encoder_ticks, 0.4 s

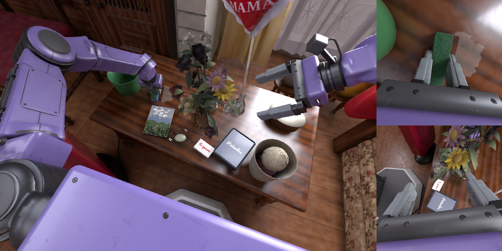R joints 115 56 70 114 126 63 -83, 436 -62 731, -11 74 -67, 97 23 9, 94. L joints 97 37 35 72 94 38 33, 600 357 393, 24 4 -97, 21 -98 1, 28. Torso joints 404. Camera 111 20 1101, 45 16 -88, 33 -95 0
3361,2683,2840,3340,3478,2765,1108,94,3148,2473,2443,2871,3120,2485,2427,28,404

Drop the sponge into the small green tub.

3361,2682,2840,3339,3478,2766,1109,94,3343,2549,2332,3059,2953,2462,2616,19,404
